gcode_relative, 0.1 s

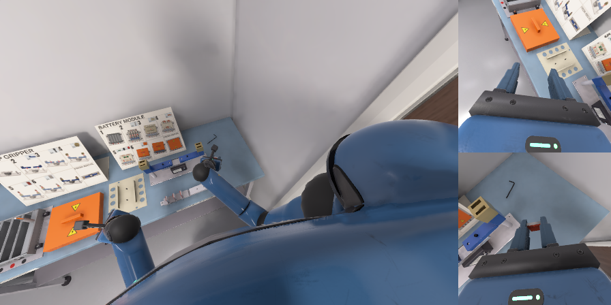R 514 -137 183, 57 -43 -70, -60 -80 1, 25. L 365 352 259, 43 61 -67, 82 -57 0, 59. Base. Camera 95 -28 887, 51 -22 -83, -41 -91 0

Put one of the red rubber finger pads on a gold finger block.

T1 G91 G1 X20.0 Y13.2 Z10.5 A-0.1 B0.2 C6.0 S0.4
